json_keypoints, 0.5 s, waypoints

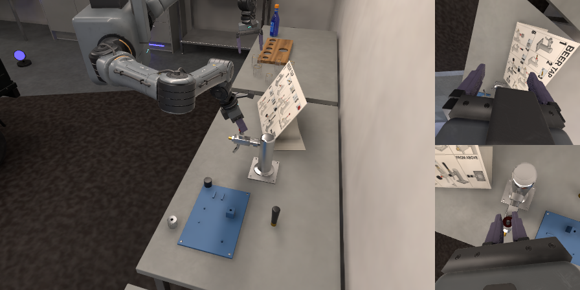R 491 -183 213, 41 9 -91, 23 -97 0, 21. L 544 264 353, 12 -11 -99, 99 4 11, 94. Base. Camera 415 -1165 942, -2 76 -64, 100 2 -1
{"right": {"points": [441.1, -193.5, 321.4, 486.0, -162.4, 212.6, 495.4, -202.7, 212.8]}, "left": {"points": [529.8, 277.9, 470.9, 600.4, 266.7, 358.9, 487.2, 262.3, 346.1]}, "base": [0.0, 0.0, 0.000]}

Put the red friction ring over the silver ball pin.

{"right": {"points": [440.8, -193.6, 315.6, 488.2, -172.9, 206.8, 492.7, -192.3, 206.9]}, "base": [-0.1, -0.2, 0.000]}
